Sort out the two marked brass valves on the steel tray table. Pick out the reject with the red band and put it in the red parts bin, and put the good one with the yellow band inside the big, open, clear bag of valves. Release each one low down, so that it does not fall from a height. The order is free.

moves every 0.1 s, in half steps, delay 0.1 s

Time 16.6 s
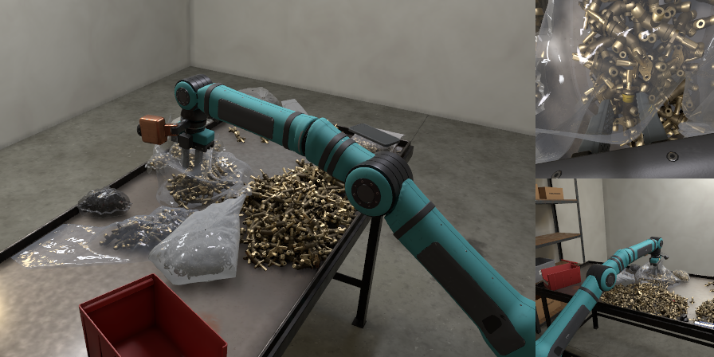C528 R455681603494600504589507456029

hold
hold
hold
hold
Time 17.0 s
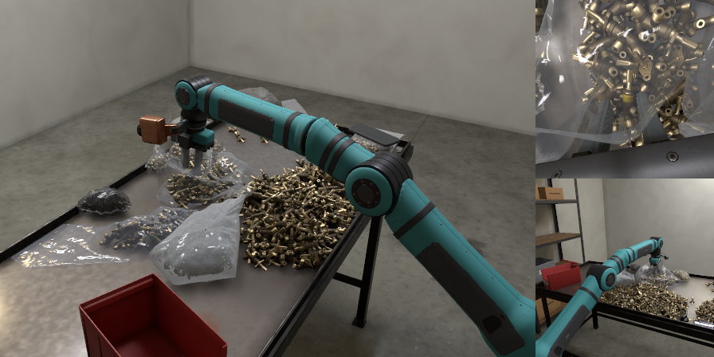C528 R455681603494600504589507456029

hold
hold
hold
hold
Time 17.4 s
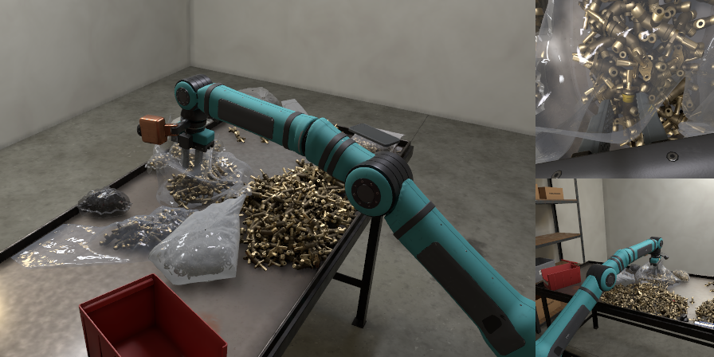C528 R455681603494600504589507456029

hold
hold
hold
hold
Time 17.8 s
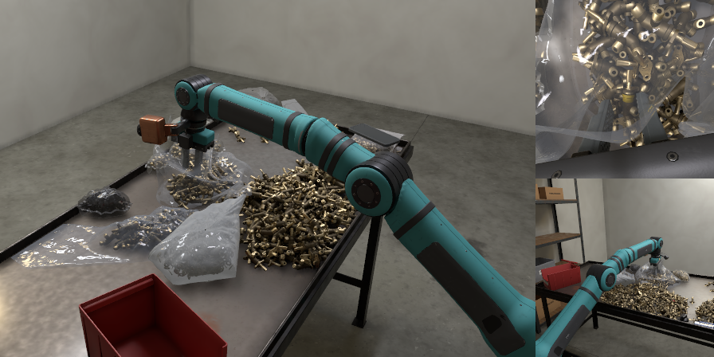C528 R455681603494600504589507456029

hold
hold
hold
hold
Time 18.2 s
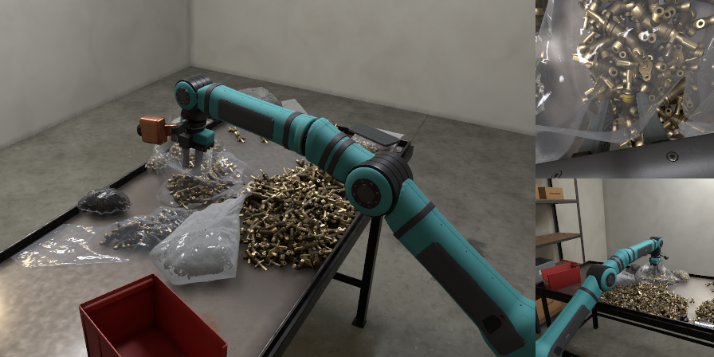C528 R455681603494600504589507456029

hold
hold
hold
hold
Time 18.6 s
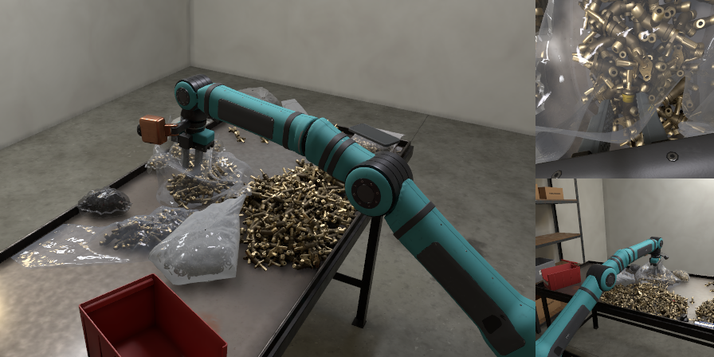C528 R455681603494600504589507456029

hold
hold
hold
hold
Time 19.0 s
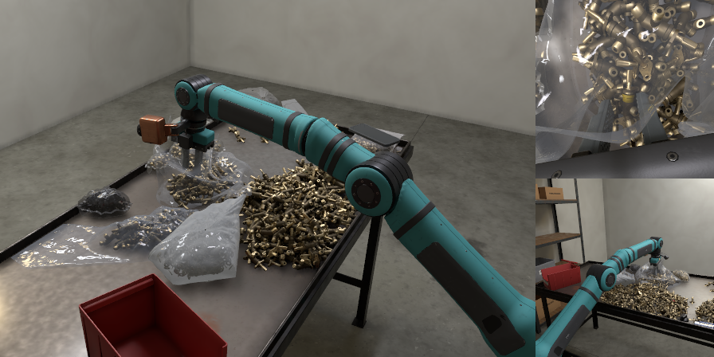C528 R455681603494600504589507456029

hold
hold
hold
hold
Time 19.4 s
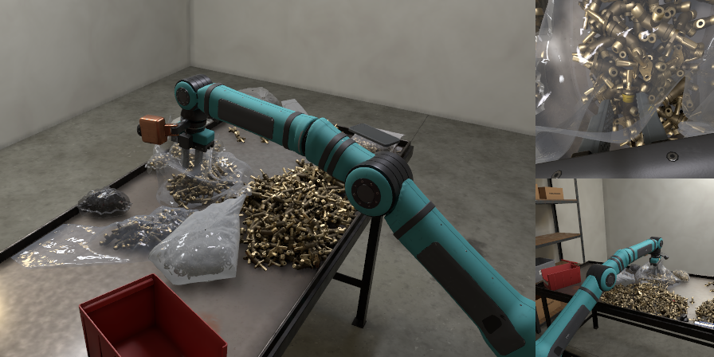C528 R455681603494600504589507456029

hold
hold
hold
hold
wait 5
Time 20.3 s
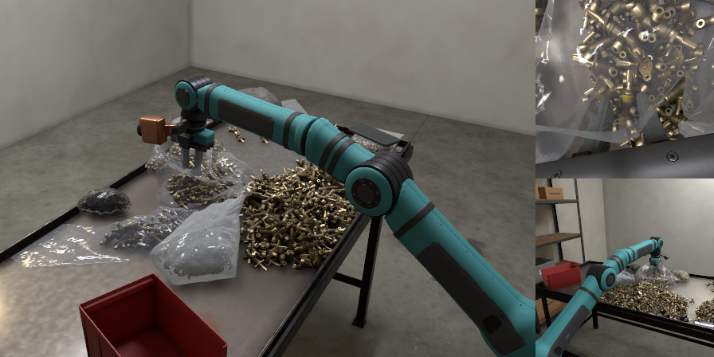C528 R455681603494600504589507456029

hold
hold
hold
hold
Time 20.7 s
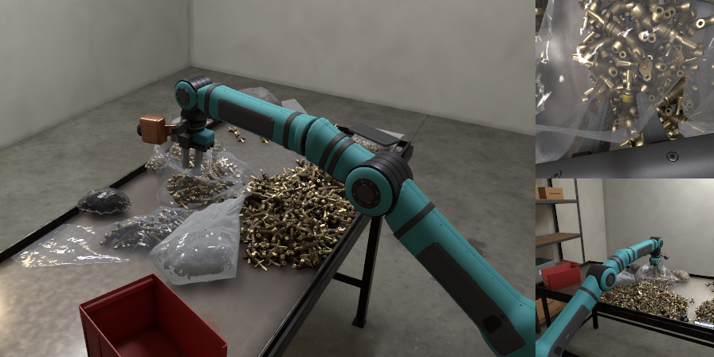C528 R455681603494600504589507456029

hold
hold
hold
hold
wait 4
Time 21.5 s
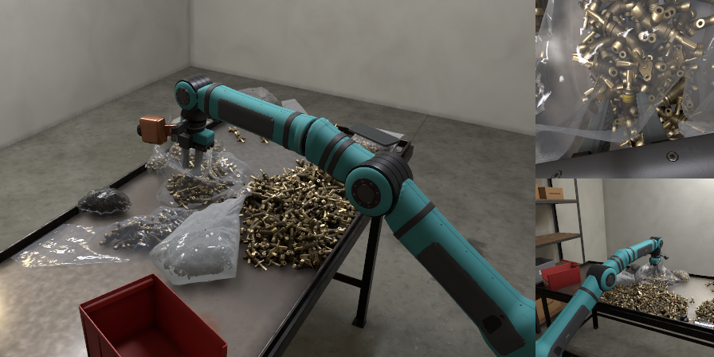C528 R455681603494600504589507456029

hold
hold
hold
hold
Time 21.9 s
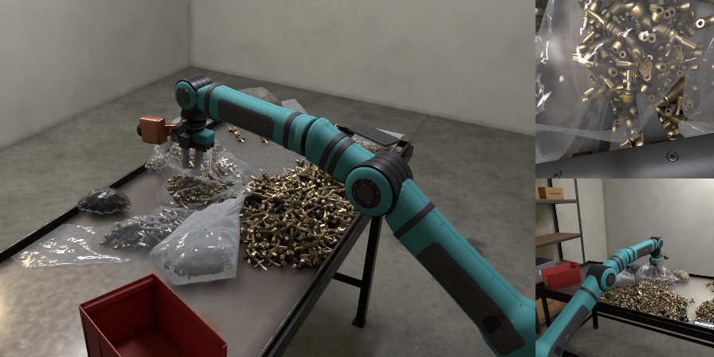C528 R455681603494600504589507456029

hold
hold
hold
hold
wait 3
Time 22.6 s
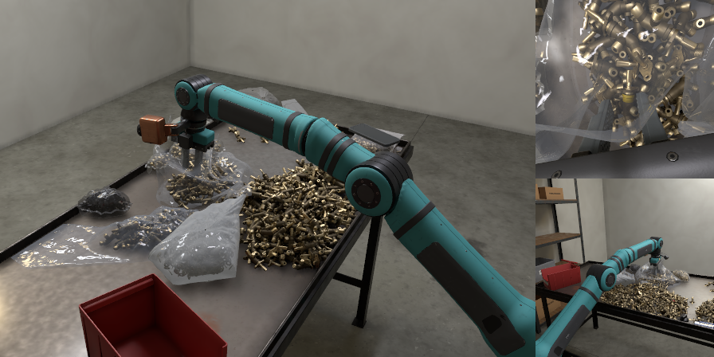C528 R455681603494600504589507456029

hold
hold
hold
hold
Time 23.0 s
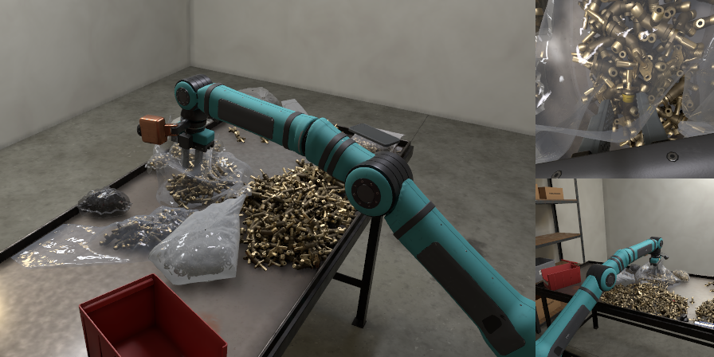C528 R455681603494600504589507456029

hold
hold
hold
hold
hold
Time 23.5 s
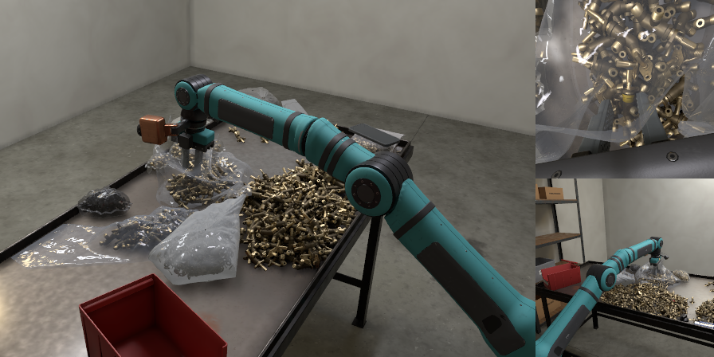C528 R455681603494600504589507456029

hold
hold
hold
hold
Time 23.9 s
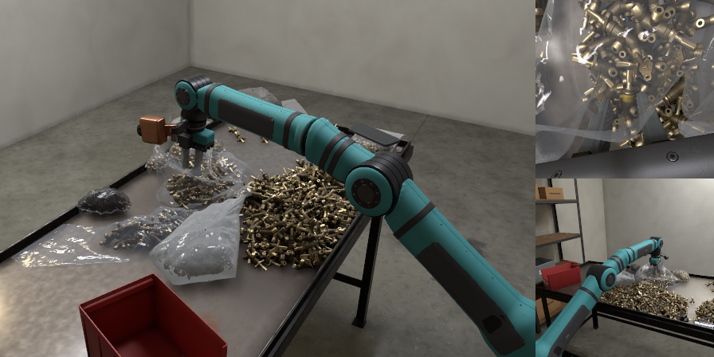C528 R455681603494600504589507456029

hold
hold
hold
hold
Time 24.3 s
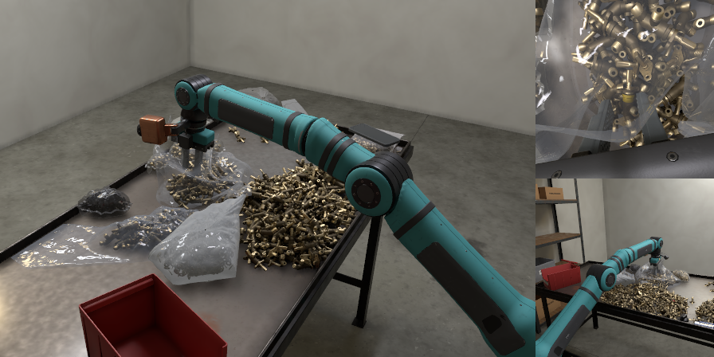C528 R455681603494600504589507456029

hold
hold
hold
hold
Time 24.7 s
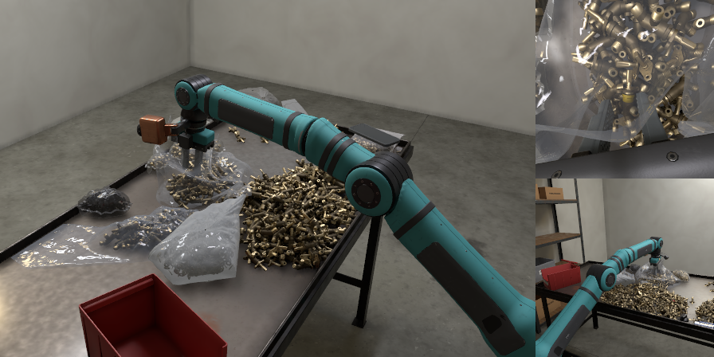C528 R455681603494600504589507456029

hold
hold
hold
hold
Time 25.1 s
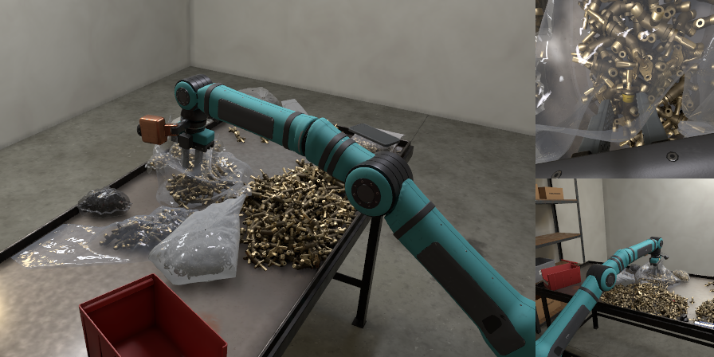C528 R455681603494600504589507456029

hold
hold
hold
hold
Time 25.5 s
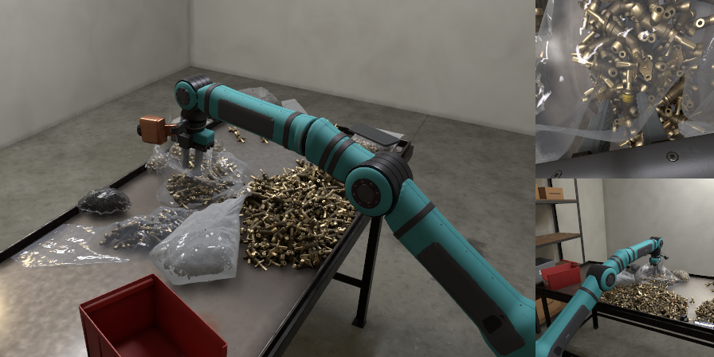C528 R455681603494600504589507456029

hold
hold
hold
hold
